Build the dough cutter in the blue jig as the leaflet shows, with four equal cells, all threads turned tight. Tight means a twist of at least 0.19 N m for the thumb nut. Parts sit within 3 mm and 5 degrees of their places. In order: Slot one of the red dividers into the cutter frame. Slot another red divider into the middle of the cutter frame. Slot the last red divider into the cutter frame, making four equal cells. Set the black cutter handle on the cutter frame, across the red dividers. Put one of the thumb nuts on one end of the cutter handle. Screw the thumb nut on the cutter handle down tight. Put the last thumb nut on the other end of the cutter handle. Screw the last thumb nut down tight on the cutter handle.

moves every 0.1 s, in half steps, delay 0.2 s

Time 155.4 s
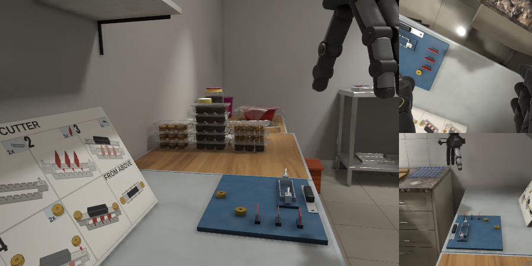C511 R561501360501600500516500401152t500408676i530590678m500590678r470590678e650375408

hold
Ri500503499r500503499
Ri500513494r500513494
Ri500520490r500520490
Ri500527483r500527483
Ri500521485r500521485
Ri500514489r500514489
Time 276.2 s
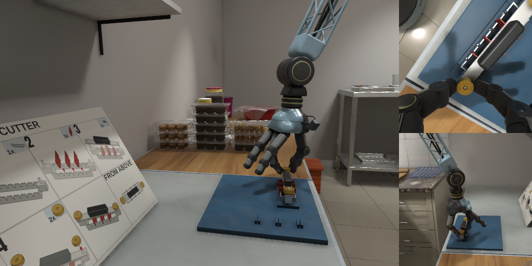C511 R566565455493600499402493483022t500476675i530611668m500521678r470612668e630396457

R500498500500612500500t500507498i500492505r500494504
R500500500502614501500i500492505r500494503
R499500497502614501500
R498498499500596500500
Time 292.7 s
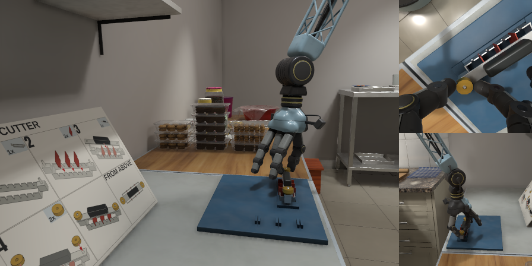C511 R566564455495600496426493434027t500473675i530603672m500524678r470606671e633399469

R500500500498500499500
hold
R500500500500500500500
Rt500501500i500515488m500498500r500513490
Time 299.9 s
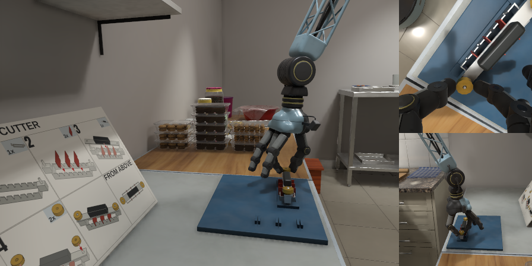C511 R566565455493600497411493455025t500474675i530594676m500522677r470597676e632397464

R501500498
Rt500501500
Rt500498501i500516491m500501501r500513493
Rt500499501i500530481m500502501r500528481
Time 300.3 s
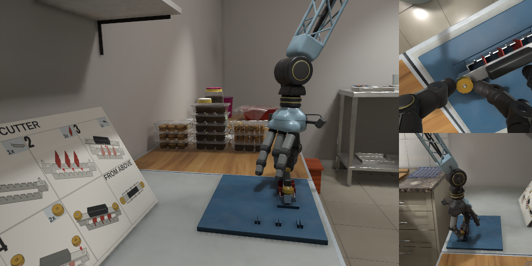C511 R566565455495600495430493429025t500474675i530594676m500522677r470597676e634400471

Rt500502500i500526484m500497500r500523484
R500500500500504500500t500506498i500508495m500491497r500508494
R500500500500506500500t500502500i500505496m500499500r500505495
R500500500500512500500
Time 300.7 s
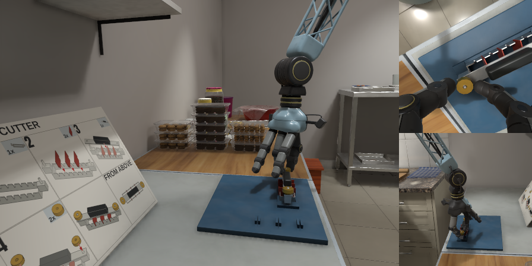C511 R566565455495600495430493429027t500473676i530620661m500523678r470620662e634400471

R500500500500518500500t500503499i500504496m500496499r500502498
R501500498500544500500t500506498i500498501m500490497r500493505
R501500498500578500500t500507498i500493506m500488496
R501498498500600500500i500493505r500492506e483482431
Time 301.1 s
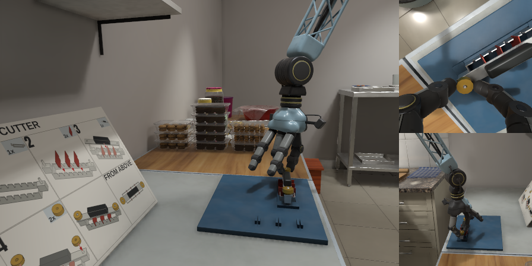C511 R566565455495600496422493438023t500475675i530621660m500522678r470623658e633398467

R501498498500608500500t500507498i500495504r500492505
R500500500499610502500i500495503r500492505
R499500497502612501500i500494504r500492505
R499498497500614500500r500494504
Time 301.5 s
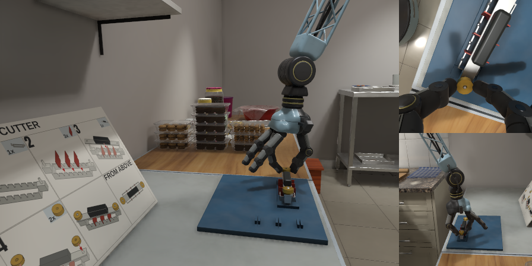C511 R566565455493600500400493507022t500475675i530612667m500521677r470612666e629395452

R499500497500614500500i500494504r500494504
R500500500500606500500r500494504
R498498499502566501500r500493504
R500498500502524501500i500499500r500493504
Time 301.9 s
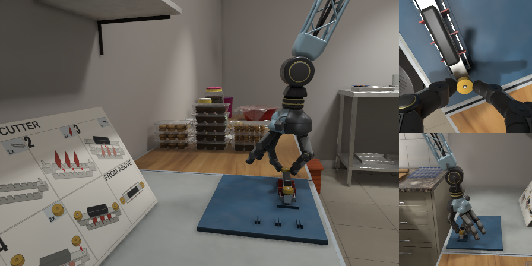C511 R567565455496600505439494579022t500475675i530605672m500521677r470604671e624395435

Ri500501499r500493503
Ri500500499
Ri500497501
Ri500495502
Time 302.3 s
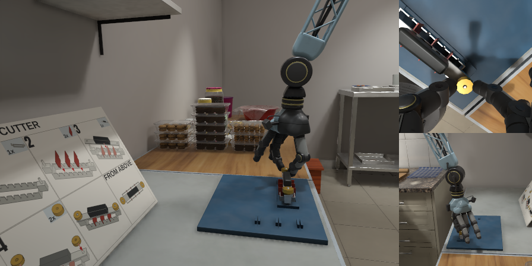C511 R567565455497600506456493589022t500475675i530603673m500521677r470596676e623395432

Ri500494503
Ri500494503
hold
hold
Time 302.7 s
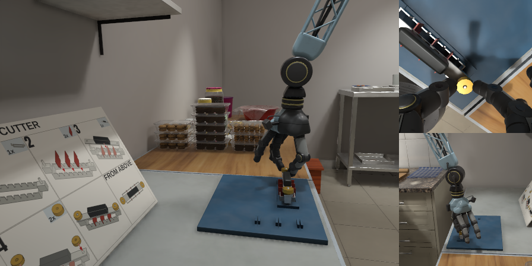C511 R567565455497600506455493589022t500475675i530598675m500521677r470594676e623395432

R500498500500488500500t500503499i500500499m500495498
R500498500500468500500t500499500i500502499m500499500
R500498500501436498500m500501500
R500498500501404498500t500499500
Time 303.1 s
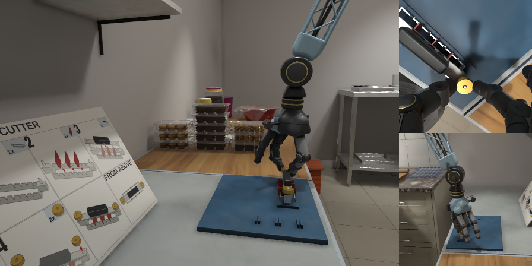C511 R567565455496600506452493588022t500475675i530595676m500521678r470594676e624395433

R502500501500390500500t500499500m500501500
R501500503500390500500t500498500i500501499m500501500r500502499
R501500503498392499500e523510592
R500500500498392499500t500499500
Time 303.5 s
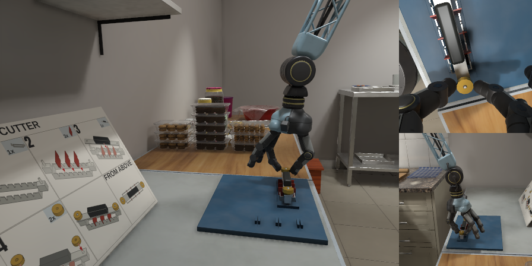C511 R566565455494600504410493543025t500474675i530597675m500523678r470594676e627394444

R501500503500394500500i500508496m500501500r500509496
R500500500500396500500i500517490m500502500r500519490e524522588
R500500500498408499500i500518489r500519489
R499500504498448499500i500516489r500515489
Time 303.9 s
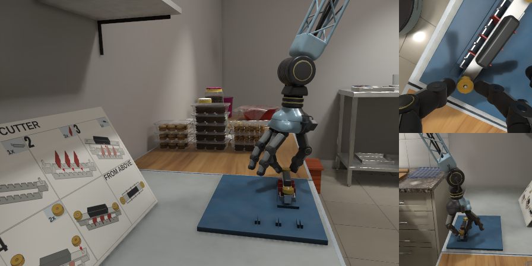C511 R566564455494600497411493455028t500472676i530602672m500524678r470601673e633398466

R500500500500484500500i500510492r500511492
Ri500507494r500508494
Rr500505496
Ri500503498
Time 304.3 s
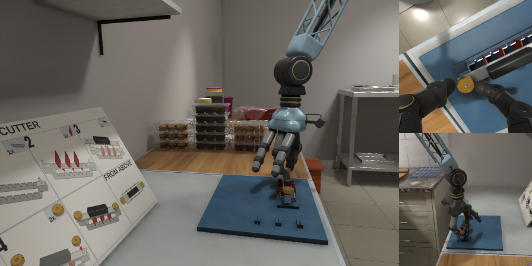C511 R566564455495600495431493428029t500472676i530621660m500525678r470621660e634400472

Rr500501499
Rr500502498
R501502498
hold
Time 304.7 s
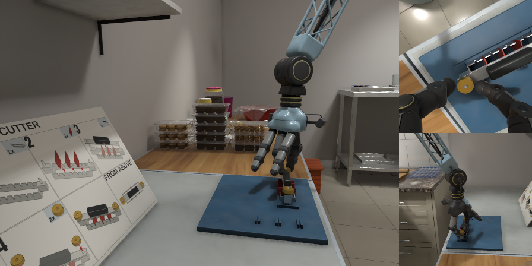C511 R566564455495600495430493428029t500472676i530625657m500525678r470623659e634400472

hold
Rr500503497
Rm500499500r500502498
Rt500503500m500496500
R499500502500502500500t500501500m500497499
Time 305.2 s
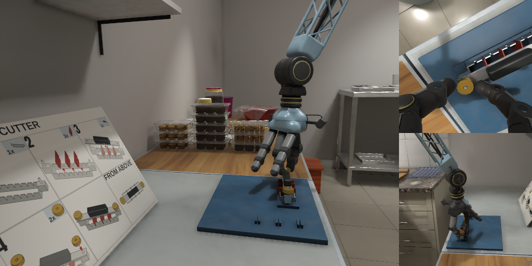C511 R566565455495600495430493429029t500472676i530625657m500525678r470622659e634400472

R499500502500504500500t500499500m500499500
R500500500500506500500t500502500
R500498500500512500500t500501500m500497500
R500498500500518500500t500505499i500497502m500493498r500500499
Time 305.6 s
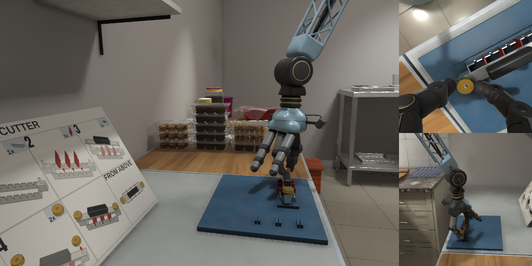C511 R566565455495600495428493430026t500473676i530625657m500523678r470622660e634400471

R501500498500544500500t500507498i500493506m500488496r500496503
R503500499500578500500i500493506r500493506
R501500498500600500500t500507498i500492506m500489496r500494505
R500500500499606502500t500506498i500492506r500495503
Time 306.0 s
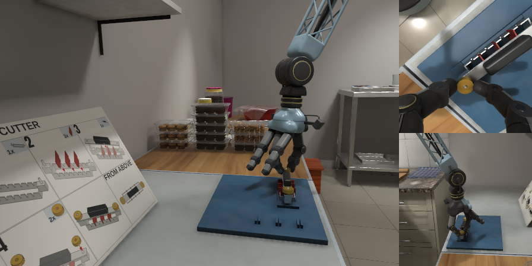C511 R566565455494600497409493458021t500476675i530619662m500521677r470615666e632398464

R500500500499608502500i500492506r500496503
R500498500500612500500i500492505r500498501
R498500499500614500500i500492505
R498500499502614501500
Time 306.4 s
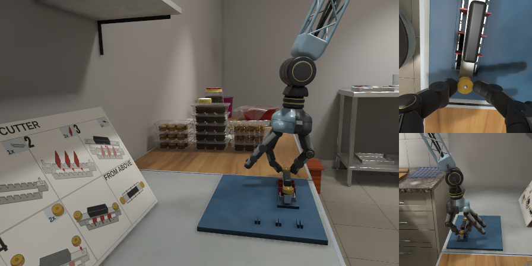C511 R567565455494600502408493537021t500476675i530610669m500521677r470608670e627395447

R498500499502604501500i500493504m500490497r500496502
R498500499501566498500r500494503
hold
R500500500502502501500i500497501r500494503
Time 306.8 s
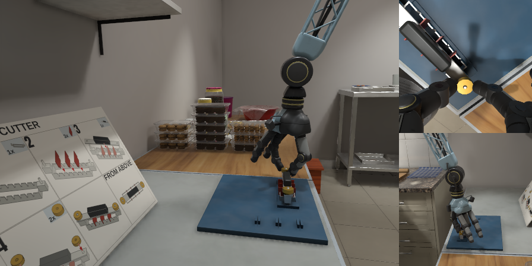C511 R567565455497600506455494589021t500476675i530601674m500521677r470605672e623396432

Rt500507498r500494503
Ri500498501r500494503
R500500500500496500500t500505499i500498501m500492498r500497501
R500500500500486500500t500502499i500499500m500497499r500501499
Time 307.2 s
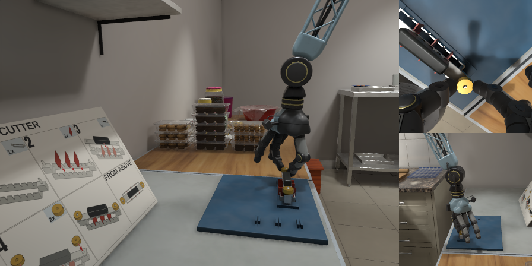C511 R567565455497600506456493589021t500476675i530598675m500521677r470599675e623395432

R500500500500470500500t500499500i500501500m500501500r500504498e507498526
R500500500501436498500i500502499
R502500501501404498500t500499500
R502500501500390500500t500499500m500500499
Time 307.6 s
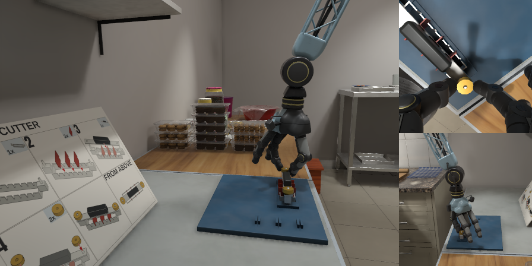C511 R566565455495600506434493575024t500475675i530598675m500522678r470600674e625395436

R501500503498390499500t500499500m500501500
R501500503498392499500t500499500m500501500
R500500500500392500500
R500498500500394500500i500507496m500501500r500507496e525518589
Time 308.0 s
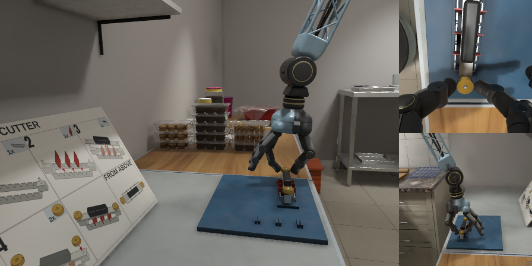C511 R566565455493600500400493503026t500474675i530599675m500523678r470600674e629395453

R500498500501396498500i500513493m500502500r500512493
R499500504498410499500
R499500502498448499500i500510493r500510493
Rt500499500i500510492r500510493
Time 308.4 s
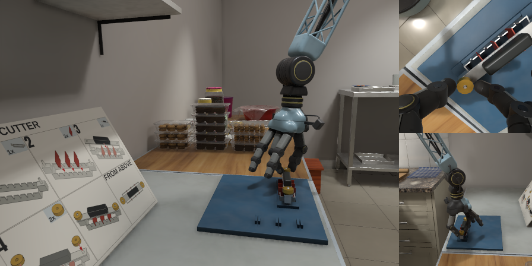C511 R566564455495600496425493434028t500473675i530610669m500525678r470610668e634399470

Ri500511492r500510492
Ri500509493r500507494
Rt500502500i500506495m500498500r500504496
Rt500504500m500496500
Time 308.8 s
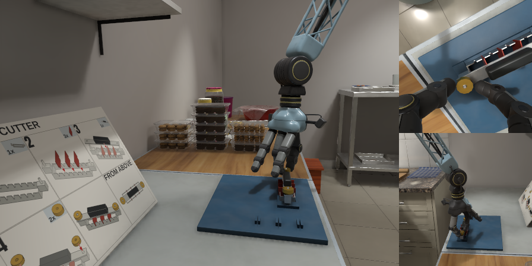C511 R566564455495600495430493429029t500472675i530621660m500525678r470619662e634400472

R501500498500502500500
R501500498500504500500t500502500i500499501m500496499r500504496
R501500498500508500500t500504499i500494505m500493498r500501499
R500500500500514500500t500506498i500493506m500489496r500496503
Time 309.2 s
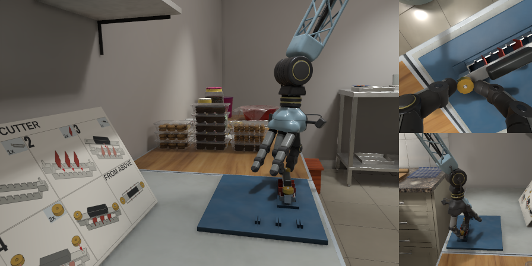C511 R566565455495600495429493429024t500475676i530624657m500523678r470620661e634400472

R500500500500530500500i500492506r500494505
R501500498500562500500t500507498i500492506m500489497r500494504
R501500498499590502500i500492506r500496503
R500500500499604502500i500492505r500497502
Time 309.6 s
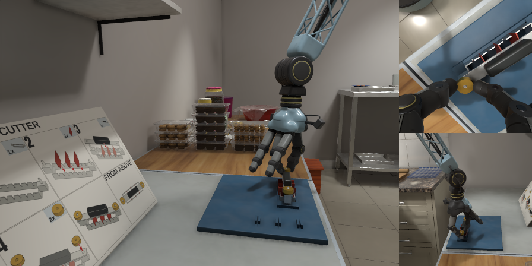C511 R566565455494600496413493450022t500476675i530615665m500521677r470612668e632398466

R500500500500608500500t500507498i500492505r500495503
R499500497500610500500i500492505r500497502
R499500497502612501500i500492505r500497502
R500500500502614501500i500493504r500497502
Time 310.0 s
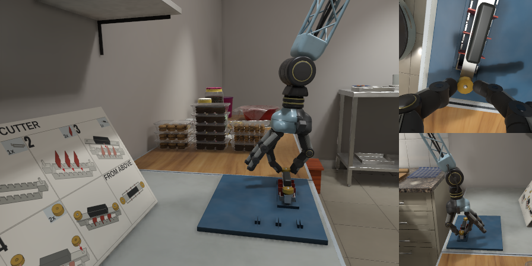C511 R566565455493600500402493517022t500476675i530606670m500521678r470607671e629396454

R498500499500614500500r500498501e477504422
R498500499500588500500
R500500500500542500500
Ri500498501r500498501
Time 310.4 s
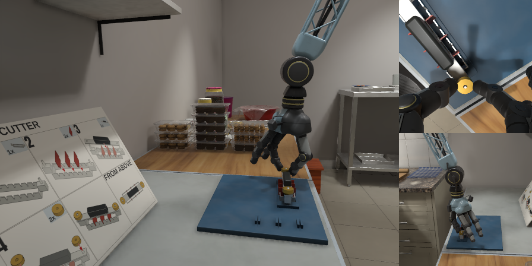C511 R567565455496600505446493584022t500476675i530599675m500521678r470605672e625395436

hold
hold
R500500500501488498500t500503499m500495498
R500500500501470498500t500499500i500501500m500499500r500501499
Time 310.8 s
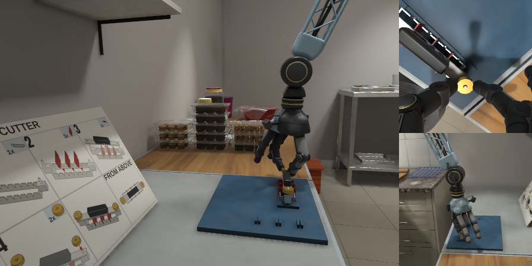C511 R567565455497600506455493589022t500476675i530597676m500521678r470603673e624395433

R500500500500436500500m500501500
R500500500500404500500t500499500
R501500503500390500500t500499500m500501500r500501500
R500500500500390500500t500498500m500501500
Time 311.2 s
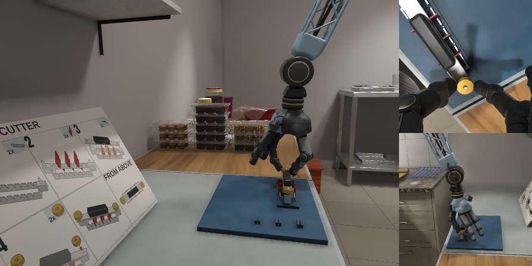C511 R567565455495600504421493561025t500475675i530599675m500523678r470604672e626395440

R502500501500392500500m500501500e524508590
R502500501500392500500
R501500503498392499500i500511493m500502500r500509494
R499500502498394499500i500513492r500515489
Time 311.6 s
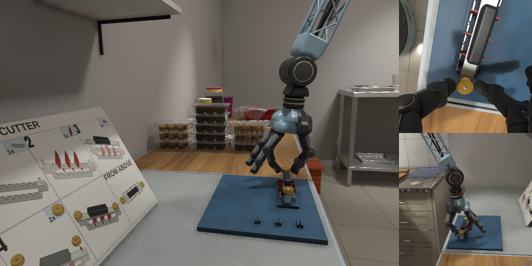C511 R566565455493600500400493493027t500473676i530599676m500524678r470605672e629395453

R499500502500410500500i500519487r500514489
R499500502500450500500i500514490r500510492
R499500497500484500500i500512491r500507494
Ri500507494r500505496
